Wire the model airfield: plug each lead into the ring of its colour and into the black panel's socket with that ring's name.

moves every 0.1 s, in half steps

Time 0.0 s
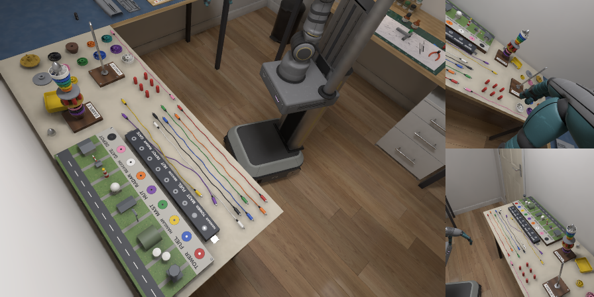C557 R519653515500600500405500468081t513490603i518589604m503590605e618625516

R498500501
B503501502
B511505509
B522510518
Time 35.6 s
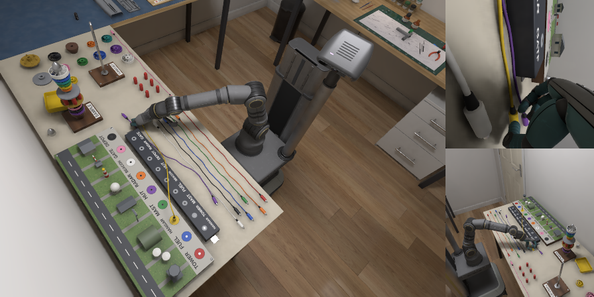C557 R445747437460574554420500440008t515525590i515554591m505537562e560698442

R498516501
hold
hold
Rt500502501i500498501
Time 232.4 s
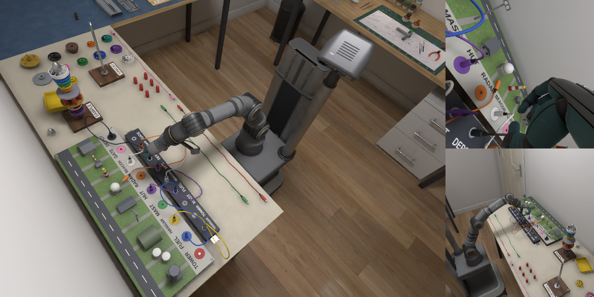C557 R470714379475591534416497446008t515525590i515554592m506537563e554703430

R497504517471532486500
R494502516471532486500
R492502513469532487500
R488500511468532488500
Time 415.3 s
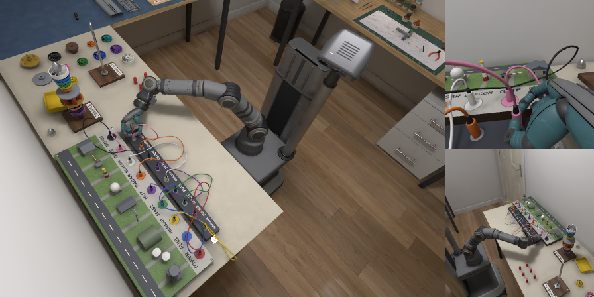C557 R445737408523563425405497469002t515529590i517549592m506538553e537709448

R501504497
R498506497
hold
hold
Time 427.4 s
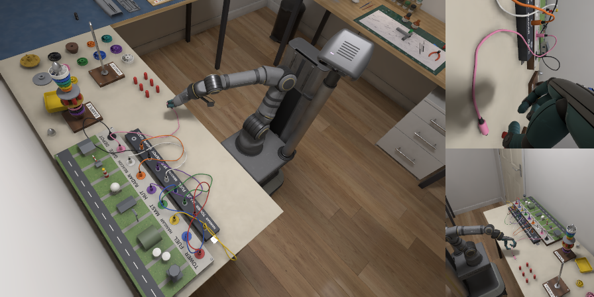C557 R480734454456574551425500434008t514525591i515554592m505536563e594700471

hold
R500512507500496500500
hold
R499500498
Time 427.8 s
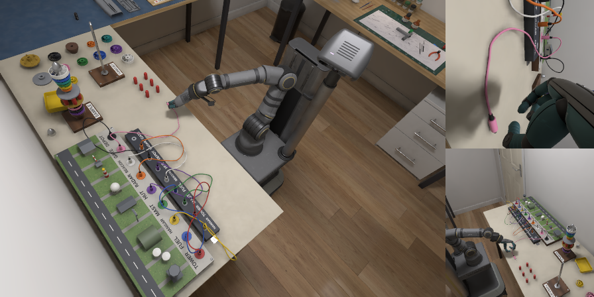C557 R481736456454574549427500432007t514525591i515554592m505536563e595701473

hold
R494506502
R485520510
R476532518
R471540522
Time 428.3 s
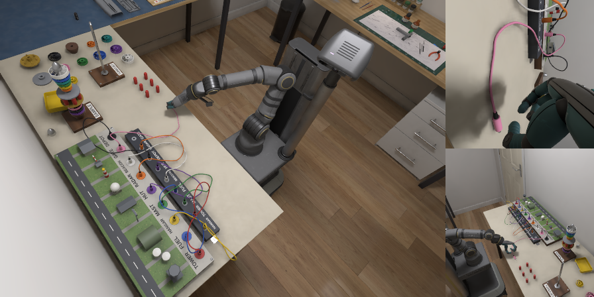C557 R479739457454574549427500432007t514525591i515554592m505536563e594700473

R473542521
R478542515499502498500
R487538509
R493530504
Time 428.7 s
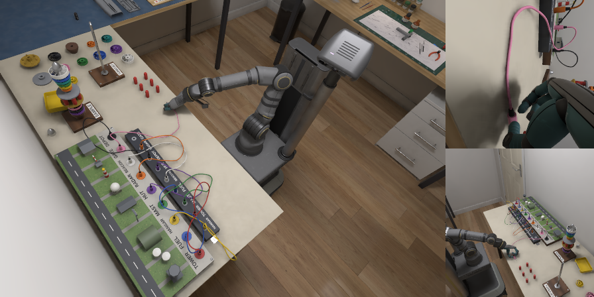C557 R475747460455575549426500433007t514525591i515554592m505536563e590699471

R497522502
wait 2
Rt501500500
Rt501504500i501495500
hold
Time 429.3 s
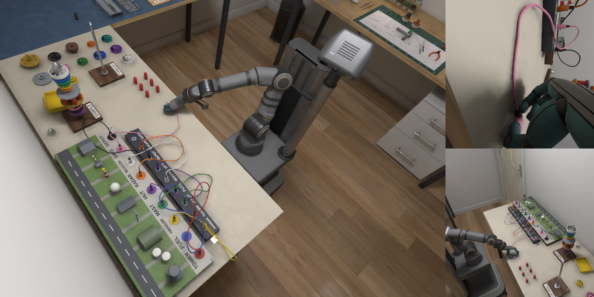C557 R475748461455575549426500433007t514526590i515554591m505536563e589699470

hold
R500506500i500495500
Rt500499500
Rt500498500i500499500
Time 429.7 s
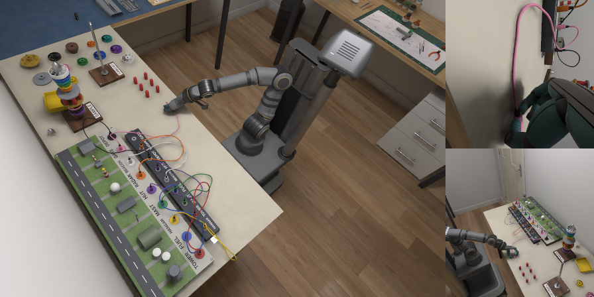C557 R475748460455575549426500433003t514528591i515550592m505536563e589699470

Rt501501498i501497498m500500498
Rt501503498i501496498m500500497
Rt501504498i501495498
Rm500500497
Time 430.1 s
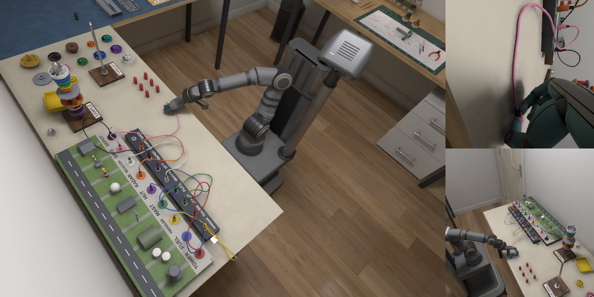C557 R475748461455575549426500433002t515528589i515549591m505536560e589699470

Rm500500497
hold
Rm500500497
hold
Rm500500497
hold
R500494500t501505499i501494498m500501498
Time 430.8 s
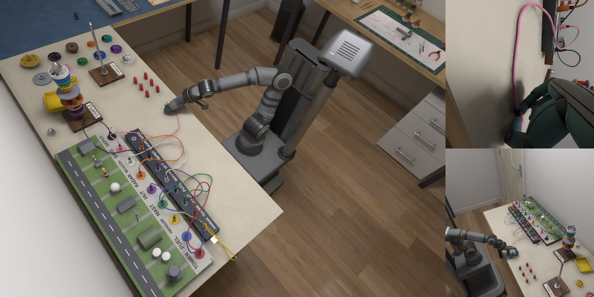C557 R475748461455575549426500433002t515528589i515549591m505537554e589699470

R499476498498500497500t501507498i502492497
R496458498491502494500t501507497m500501499
R492450496483504490500t500505498i500494498
R490452492476506485500t500503499i499497499
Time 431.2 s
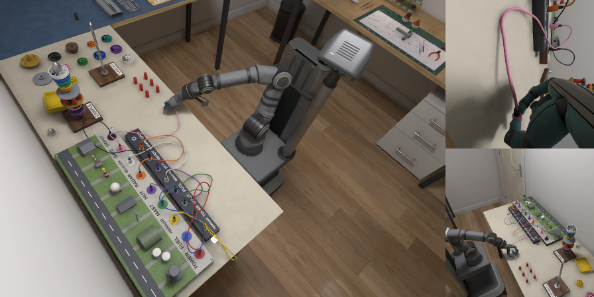C557 R474743460458578546425499434002t515528590i516548592m505538553e589699472

R488456489468506481500
R487456487464508479500i501496498
R486456486461508478500m500500501
R486456486461508478500
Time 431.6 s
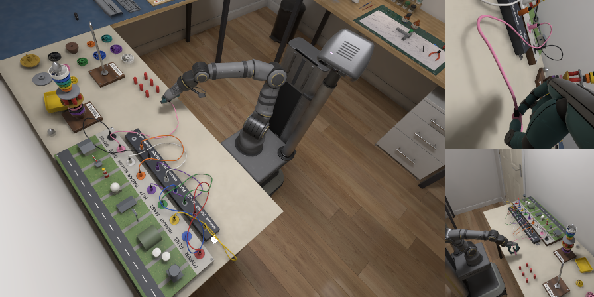C557 R473735458470591530422495438002t515528590i515548592m505538553e583699473

R484460484460508476500
R484460480460508476500
R482462473462506475500
R479462466463506477500
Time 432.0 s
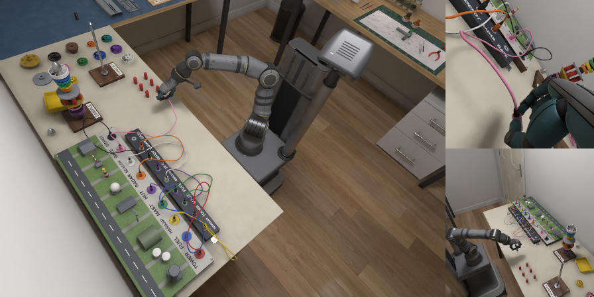C557 R471729454485599508418492443002t515528590i516548592m505538554e574698470

R478464457463504477500
R475466449463504477500
R474470440462502475500
R470476431460502474500
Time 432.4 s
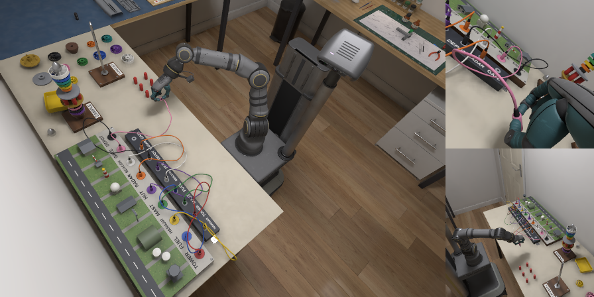C557 R467722445499599485416491447002t515528590i516548592m505538554e564699470

R469478425462500472500
R467480423462500472500t501504498
R467480423463500474500t501505498i501495497m500500499
R467484423462502475500t501506497i501494496
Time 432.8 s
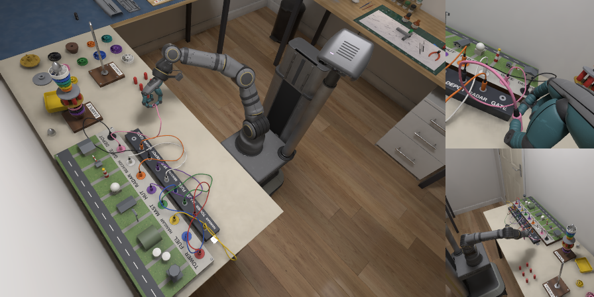C557 R462718431515592463414493449002t515528590i516548592m505538554e549705473

R466488424462502475500t501507497i501493496
R461500428462506475500t500508496
R457514433463510477500i502492496
R453530440466516477500t501508496
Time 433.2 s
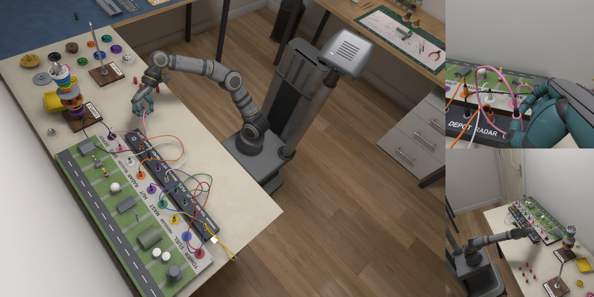C557 R456717418526577442412495453002t514528590i516548592m505538553e538712472

R449546450467520479500t501507497i501493496
R452556460471522481500t501508496i500492495
R455558470477522484500t501507497i500493496
R467554479483516490500t501508496i501492495
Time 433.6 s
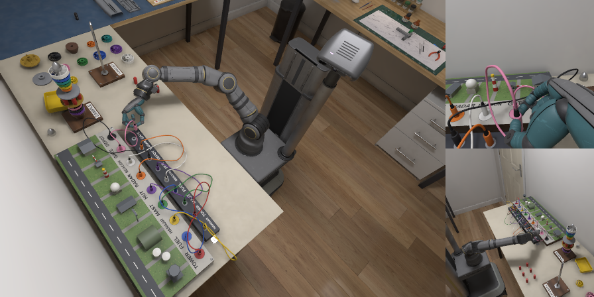C557 R448726410527562426406499465002t514528590i515548592m505538553e533717473

R479550487491510494500t501507497i501493496
R491538494t501504499i501496498
hold
R500508500500502500500i501497498
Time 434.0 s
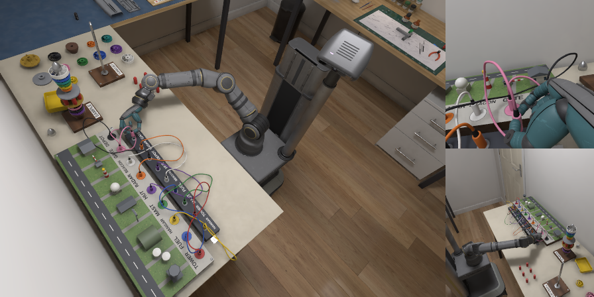C557 R445733408525558423405500469003t515528590i515548592m505538553e532719475

Rm500500501
R500500500
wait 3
R501498497
hold
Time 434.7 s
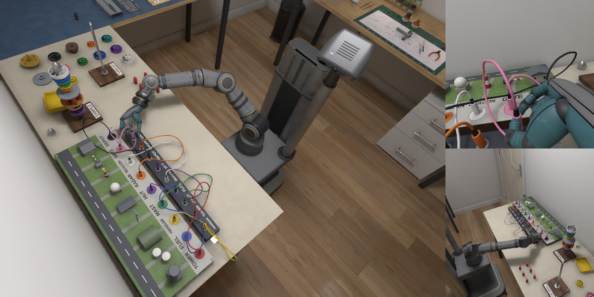C557 R445733408525558423405500470002t515528590i516549592m505538554e532718475

hold
hold
hold
R498504501504500502500
R499508503507500507500
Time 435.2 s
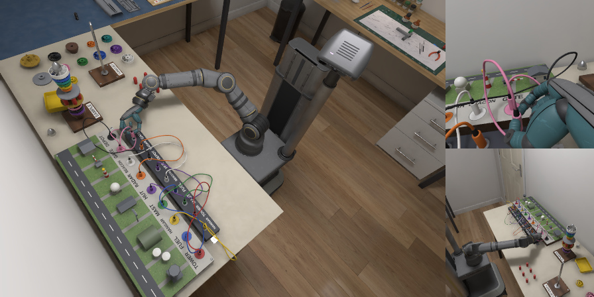C557 R445733408524559423405499470002t515528590i516549591m505538554e532718475

R501512502507500507500
R501512502506500506500
R500512500
R500512500
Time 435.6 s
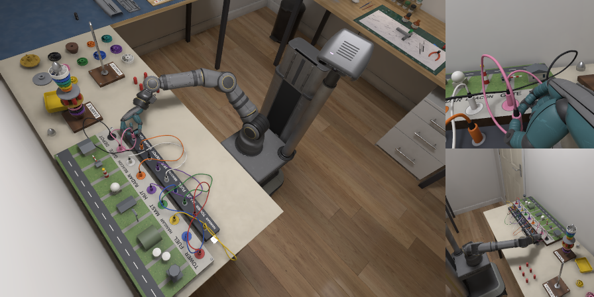C557 R445735408522563425405497470002t515528591i516549591m505538554e533718475

hold
R501506502
R500504500
R498504497i500496498
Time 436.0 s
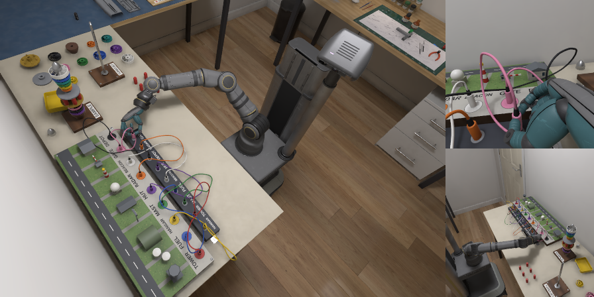C557 R445736408522562425405497470002t515528590i516549591m505538554e533718476

R498504497t499505498i500495498
R499504498t500505497i501494497m500500499
Rt499506497
R502504499t500507496i502493496
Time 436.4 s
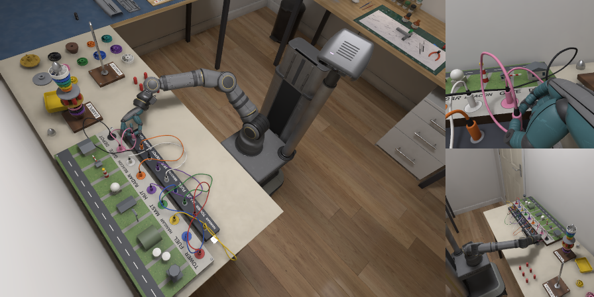C557 R445737408522562425405497470002t515528590i516549591m505538553e533718476

Rt500508496i501492496
hold
hold
hold
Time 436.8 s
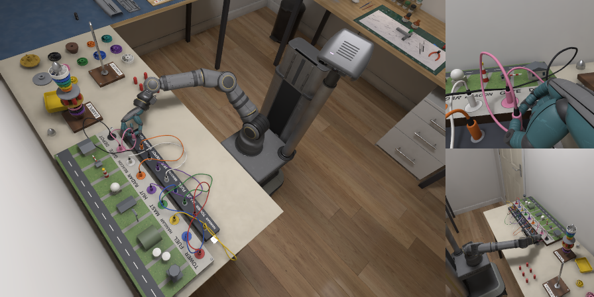C557 R445737408522563425405497470002t515528590i515549591m505538553e533718476

R502504499t501514493i503487492e502494496
R503506498t502520488i504481487
R502510499t502521487i505481486
Ri505480486
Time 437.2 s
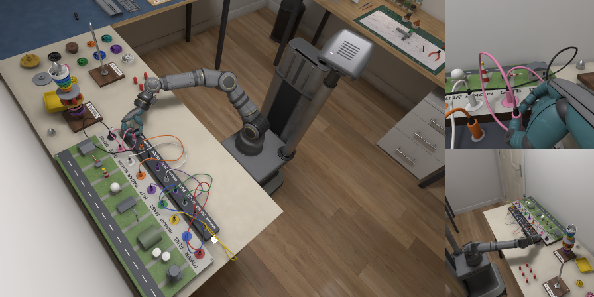C557 R445737408522562425405497470002t516528590i515549591m505538553e534717476

R499512498
Rt502521486
R501514497
hold
